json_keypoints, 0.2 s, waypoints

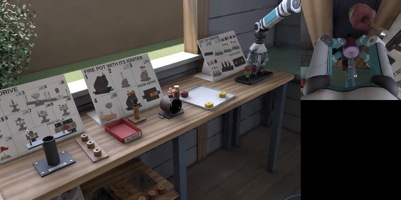R 586 -509 100, 10 -9 -99, 55 -82 13, 53, tips 0 -34 146, 33 -11 147, 20 28 147, -20 28 146, -33 -11 146. Base. Camera 47 1325 665, 57 -72 -40, -80 -59 -7
{"arm": {"points": [573.6, -498.7, 219.2, 565.5, -479.2, 95.5, 605.7, -539.2, 104.9], "thumb": [0.0, -34.5, 146.4], "index": [32.6, -10.8, 146.6], "middle": [20.0, 28.1, 146.7], "ring": [-20.4, 27.6, 146.0], "little": [-33.2, -11.1, 146.0]}, "base": [0.0, 0.0, 0.000]}

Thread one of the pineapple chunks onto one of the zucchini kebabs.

{"arm": {"points": [573.6, -498.7, 269.2, 566.0, -480.0, 145.7, 605.2, -538.5, 154.8], "thumb": [0.0, -34.0, 146.4], "index": [33.8, -11.2, 146.6], "middle": [20.2, 27.5, 146.7], "ring": [-20.1, 27.0, 147.0], "little": [-31.6, -9.9, 147.0]}, "base": [-0.3, -0.2, 0.000]}
